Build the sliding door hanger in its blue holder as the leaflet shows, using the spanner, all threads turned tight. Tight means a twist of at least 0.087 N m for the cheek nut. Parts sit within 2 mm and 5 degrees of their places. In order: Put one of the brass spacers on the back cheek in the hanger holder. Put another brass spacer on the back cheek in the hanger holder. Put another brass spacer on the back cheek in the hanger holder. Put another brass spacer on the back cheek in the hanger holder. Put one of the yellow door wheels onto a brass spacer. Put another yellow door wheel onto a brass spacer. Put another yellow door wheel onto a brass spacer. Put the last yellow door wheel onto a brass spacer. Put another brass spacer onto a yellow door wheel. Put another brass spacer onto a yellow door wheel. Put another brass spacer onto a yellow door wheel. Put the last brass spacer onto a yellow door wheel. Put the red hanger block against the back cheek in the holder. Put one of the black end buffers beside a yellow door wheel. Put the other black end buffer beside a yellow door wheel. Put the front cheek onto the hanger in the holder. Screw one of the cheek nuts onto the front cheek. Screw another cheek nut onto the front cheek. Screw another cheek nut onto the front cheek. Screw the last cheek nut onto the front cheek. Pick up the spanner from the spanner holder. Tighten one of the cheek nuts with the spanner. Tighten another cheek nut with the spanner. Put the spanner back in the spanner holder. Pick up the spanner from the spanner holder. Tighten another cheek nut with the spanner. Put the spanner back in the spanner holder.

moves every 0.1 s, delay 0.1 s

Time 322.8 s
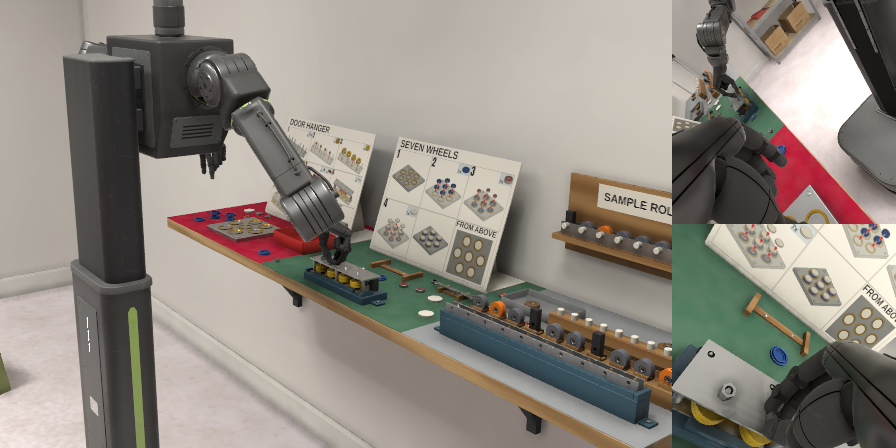C515 R505645694500600500591500542002t513531604i520545605m505545605r492536547l482535544e494593608 L419616797500600500453500588052t513499605i515420606m504449595r492466555l482467550e348543795

Lm501482501
hold
hold
R500499499l500500499e494504499 L510504492500497500500t500496501i501500500m500500499
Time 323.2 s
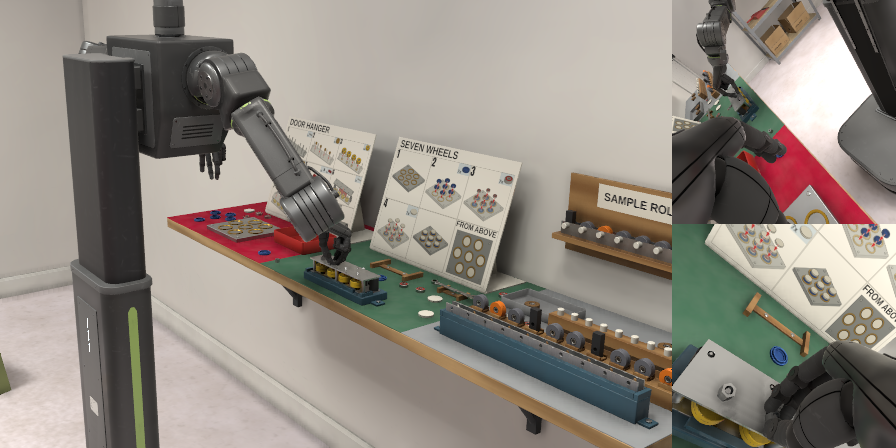C515 R505645694500600500591500542002t513531604i520545605m505545605r492536547l482535544e494593608 L419616797500600500453500588081t513510603i519414605m505411606r492466555l482467550e348543795

Rt500503499i499498499m500498499e491505498 L520508485500493500500t500489501i501505500m500507499
Rt500499500i500501500m500501500l500500501 L530513478500490500500t500485501i500510500m500512500
R500498499m500501500l500500501e489506498 L536516474500487500500t500487500m500513500
R500493500501499500500t500498500i500502500m500502500e476514497 L543519470500485500500t500489500i500505498m500513500
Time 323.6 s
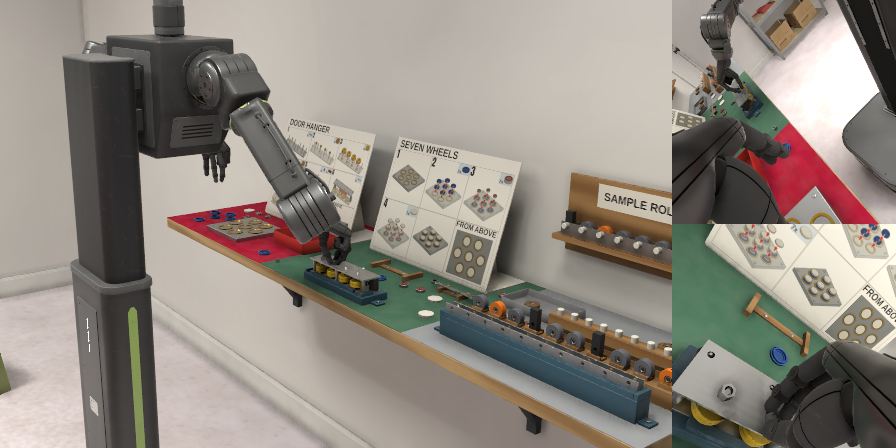C515 R505645694500600500591500542003t512530604i520546605m505545606r492536547l481535543e492595608 L423618794500600500449500586069t513500605i520420607m505417605r492466555l482467550e350543797

R502489497t500498500i500502500m500502500e462519494 L550522466500482499500t500488500i500506499m500512500
R510484490500497500500t500496500i500504500m500504500e472508487 L554524462500481499500t500492500i500511500m500512500
R520480481500494499500i500506500m500507500r500500503l501499502e493488478 L556525461501480499500t500495500i500512500m500511500
R534478471500489499500t500498500r500499503l500499502e517462467 L557525460501480499500t500497500i500510500m500505500
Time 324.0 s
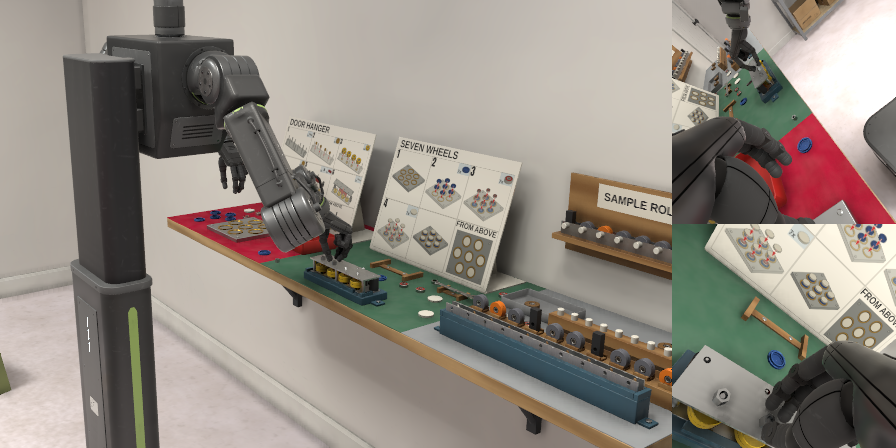C515 R505642694499600500590500543009t512527604i520549605m505548606r492536547l481535544e484599607 L437625785499600500435499576042t513486605i520430605m505433605r492466555l482467550e360545802

R544478464500485499500r500499506l501498504e532440459 L558525459500480499500t500497500m500504500
R552477458500482500500r500499504 L559524459500480498500t500497500
R556476455500481500500r500500503l500500501 L558524458499480498500i500502500
R557474454500480500500r500500502l500500501 L558524458500480497500t500496499i500503499m500502499r500500498l500500498
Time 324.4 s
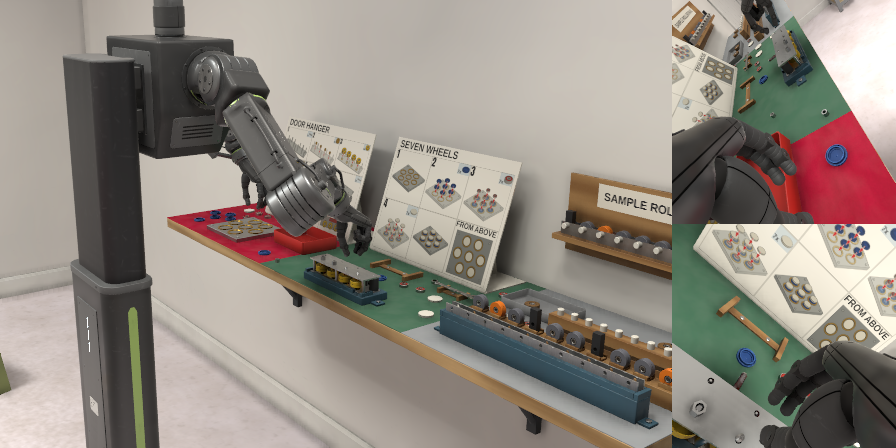C515 R517636684500600500584500555016t512525604i520554605m505554606r492534553l482533548e491584595 L454633773498600501421498561031t513483605i520440605m505440605r492466555l482467550e379549807

R556473456500480500500l500500501 L558525458500479497500t500499500i501500500m500499500r500500501l499500500
R552475459500482500500 L559525459500479497500i500499500m500499500r500500501l500500501
R547477464501484500500r500499501l501500501 L559525461500478497500l500500501
R539480470501487500500 L559525461500478498500
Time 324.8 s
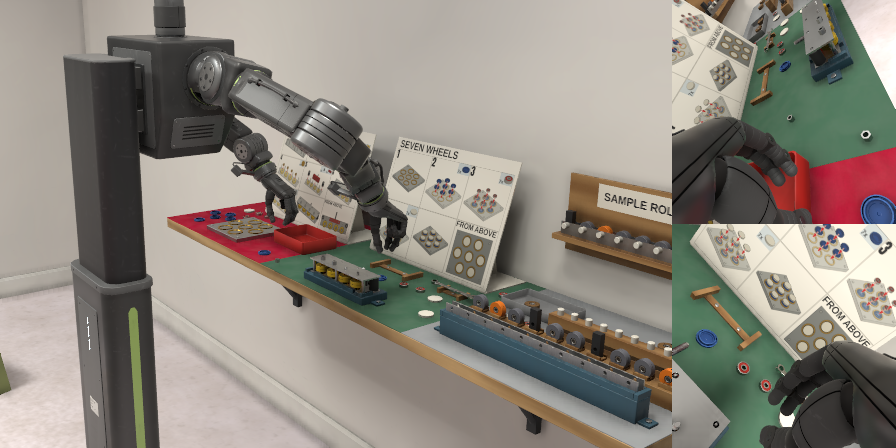C515 R534629670500600499570501571016t512525604i520554605m505554606r492534555l482533549e501552587 L472641761498600500410498543028t513481604i520441605m505440605r492466555l482467550e396562806

R531484477501490500500 L557525462500479498500
R520489485l500500501 L553523464500480498500
R510494492500497499500 L547520468501482498500
L541518472501485498500
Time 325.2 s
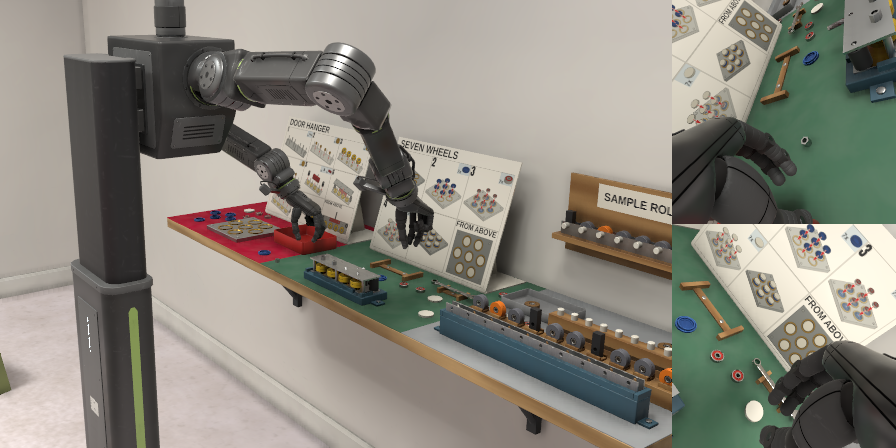C515 R544624662499600500561500579016t512525604i520554605m505554606r492533555l482533550e506533591 L489649749499600500403499523029t513481605i520440605m505440605r492466556l482467550e410578796

L534515476501487499500e532524468
L524511483500491499500
hold
hold
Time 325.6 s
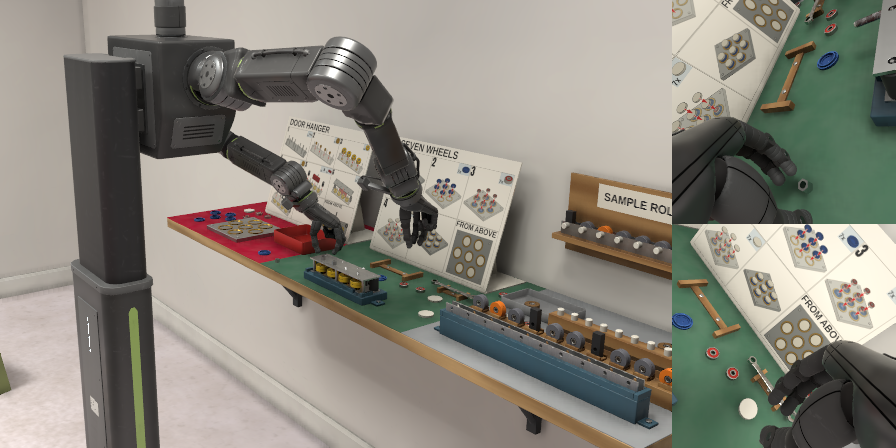C515 R546624661500600500560500580016t512525604i520554605m505554606r492533555l482533550e506531591 L501654741499600500400499509029t513481605i520440605m505440605r492466556l482467550e420586786

hold
hold
hold
hold
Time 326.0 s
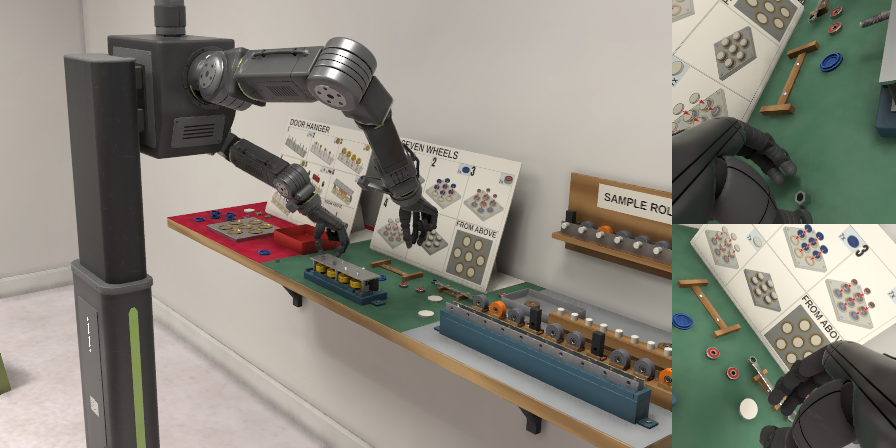C515 R546624661500600500560500580016t512525604i520554605m505554606r492533555l482533550e506532591 L502655740500600500400500507029t513481605i520440605m505440605r492466556l482467550e421587785

hold
R498498500
R497498500 L498499501
hold
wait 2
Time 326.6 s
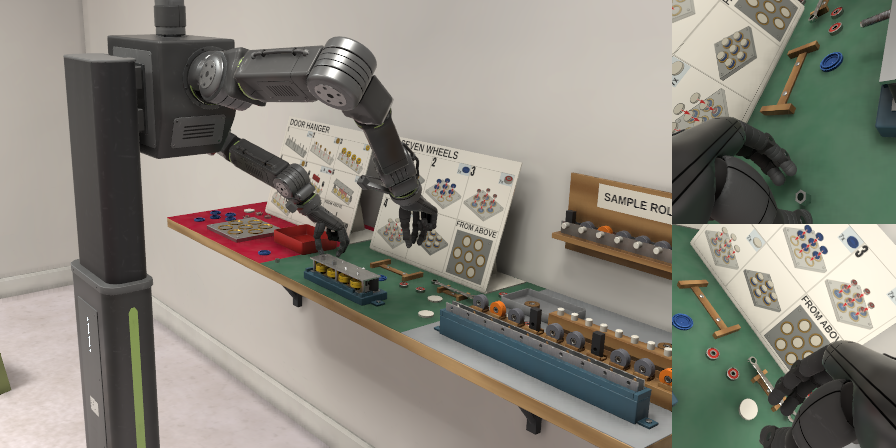C515 R545623661500600500560500580016t512525604i520554605m505554606r492533555l482533550e506531591 L502655740500600500400500507029t513481605i520440605m505440605r492466556l482467550e421587785

R498499500
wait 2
L499505500t500494500i500505500m500504500
L500510500
L500512500t500494500i500505500m500504500
L499510500t500495500i500505500m500504500
L499506500501499500500t500495500i500505500m500504500
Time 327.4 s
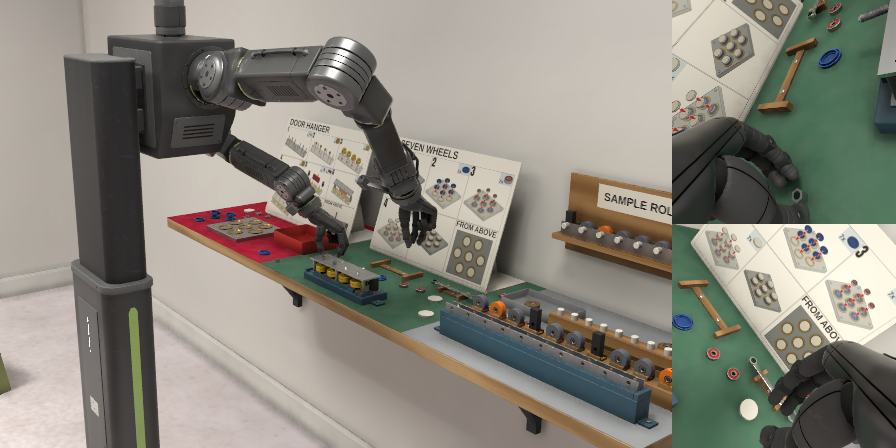C515 R545623661500600500560500580016t512525604i520554605m505554606r492533555l482533550e506531591 L502657740500600500400500507019t513476605i520445605m505444605r492466556l482467550e421588784

Lt500495500i500505500m500504500
L499501500t500495500i500505500m500504500
Lt500494499i500505500m500504500
Lt500493499i500505500m500505500
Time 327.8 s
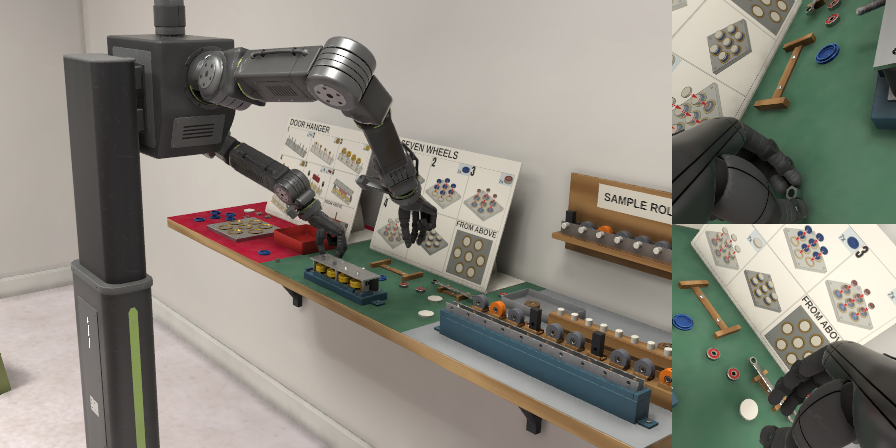C515 R545623661500600500560500580016t512525604i520554605m505554606r492533555l482533550e506531591 L502658740500600500400500507010t512473605i520451605m505449605r492466556l482467550e421589783

Lt500492499i500506500m500505500
Lt501497499i500504500m500501500
Lt501493498i499502499m500501499r500500499l500500499
Lt501492497i499501498m500502498r500500497l500500498
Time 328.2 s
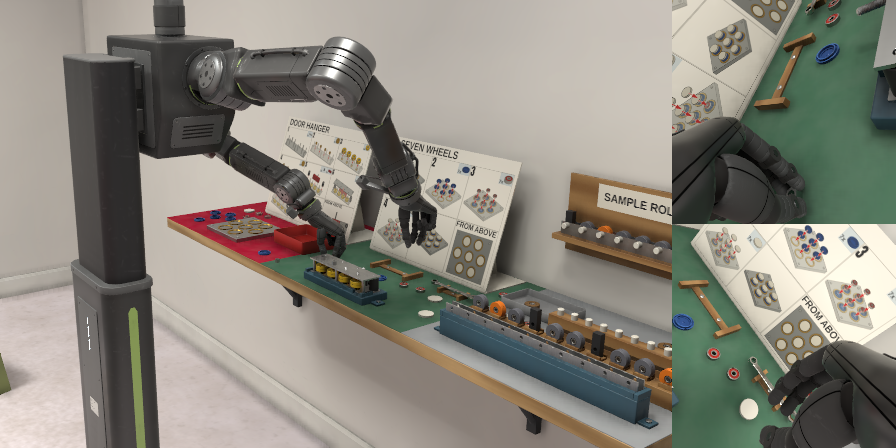C515 R545623661500600500560500580016t512525604i520554605m505554606r492533555l482533550e506531591 L502658740500600500400500506004t512471606i520456606m505452606r492466556l482467550e421589783

Lt501489497i499503498m500504498
Lt501492498i500502499m500503499r500500499
Lt500498500i500501500m500501500r500500501l500500501
L499500500t500502500m500499500r500500502
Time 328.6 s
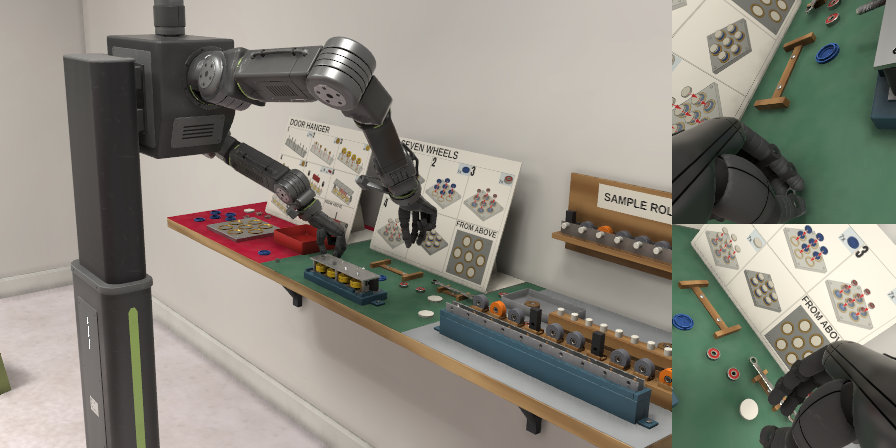C515 R545623661500600500560500580016t512525604i520554605m505554606r492533555l482533550e506531591 L502658740500600500400500506003t512470605i520456605m506452605r492466553l482467548e421589783

Lt500503500i499499501m500499500
L499499500t500503500i500498501m500498500
L498496501t500504500i500497500m500497500
L498493501t500506500i500493500m500494500
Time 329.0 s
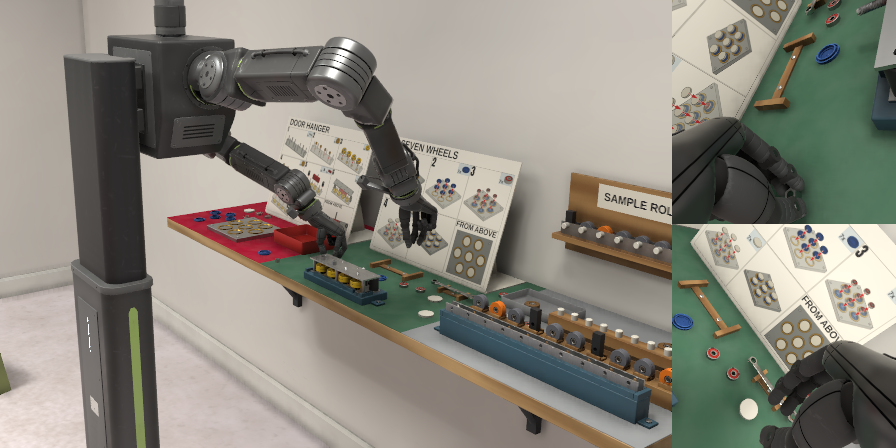C515 R545624661500600500560500580016t512525604i520554605m505554606r492533555l482533550e506531591 L503658740500600500400500506007t512472605i519455606m506451605r492466555l482467550e421589783

L498489501t500510500i499486499m500489500
L498489500t501507499i500486499
L498491500m500496500
L498495500i501497500
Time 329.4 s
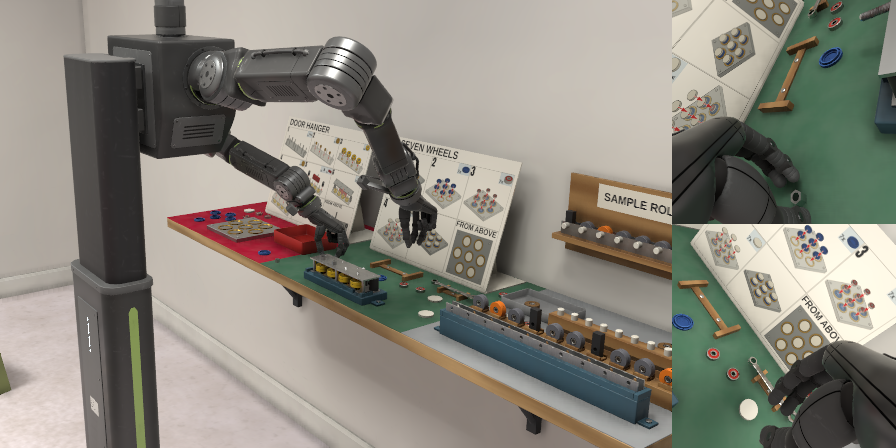C515 R545623661500600500560500580016t512525604i520554605m505554606r492533555l482533550e506531591 L502656740500600501400500506026t512481605i519444606m506441605r492466555l482467550e421588784

hold
Lt500500501
hold
Lt500499500
L499500500499500500500t500497500i500505500m500503500
L499505501499498500500t500494500i500507500m500505500
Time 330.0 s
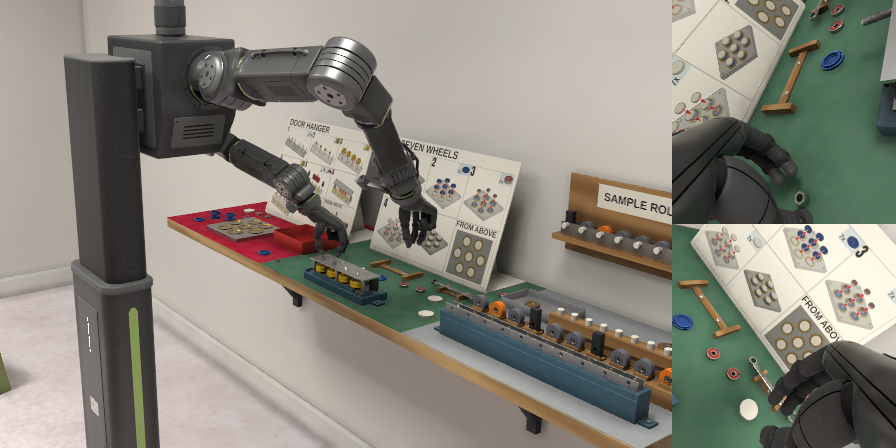C515 R545623661500600500560500580016t512525604i520554605m505554606r492533555l482533550e506531591 L502655740500600501400500506028t513482605i520441606m506440605r492466555l482467550e421588785

L499510502499495500500i500507499m500505500
L499512501t500495500i500507499m500505500
L499510501t500495500i500506500m500505500
Lt500495500i500505500m500505500
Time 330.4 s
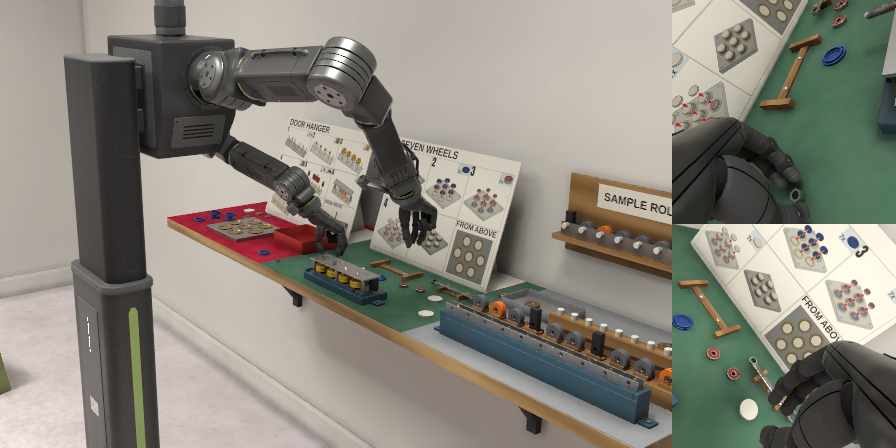C515 R545623661500600500560500580016t512525604i520554605m505554606r492533555l482533550e506531591 L502657740500600500400500503016t513476605i520449605m506446605r492466555l482467550e420589784

Lt500495500i500505500m500505500
L499501500t500494500i500506500m500505500
Lt500493500m500505500
Lt500494499
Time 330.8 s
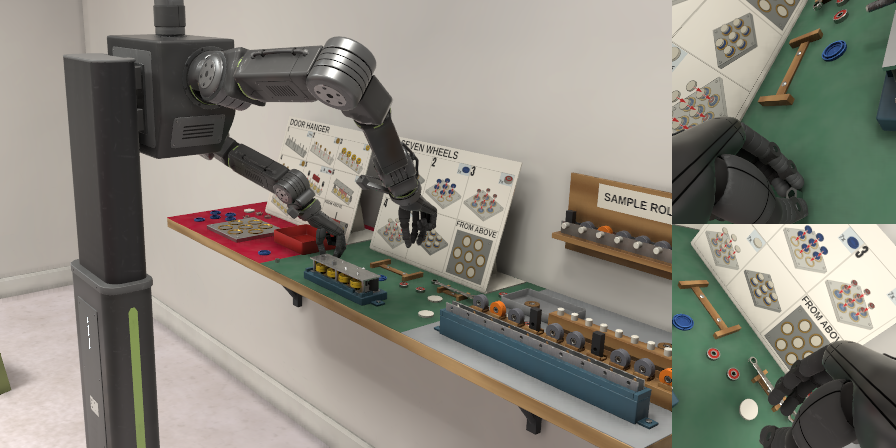C515 R545623661500600500560500580016t512525604i520554605m505554606r492533555l482533550e506531591 L502658741500600500400500502006t513472605i521455606m506452606r492466555l482467550e420590783

Lt500493497i499503498m499502498
Lt500491497m499502498r500500498l501500498
Lt500489497i499503499m500504498
Li499504499m500504499r500500497
